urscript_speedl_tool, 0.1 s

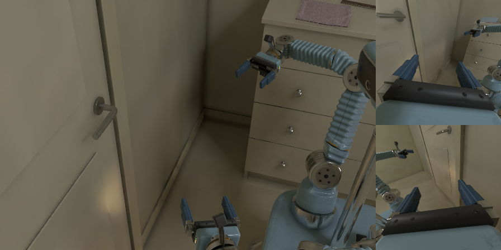R 228 823 1229, -67 16 -73, -74 1 68, 94. L 47 793 637, -21 10 97, 97 16 20, 94. Camera 1681, 0 65 76, 100 -1 0

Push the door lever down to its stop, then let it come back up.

speedl(in_tool([0.115, -0.002, -0.018, 0.00, 0.00, 0.00]), a=5) # right
rq_move(0) # right
speedl(in_tool([0.115, -0.018, -0.011, 0.00, 0.00, 0.00]), a=5) # left
rq_move(0) # left
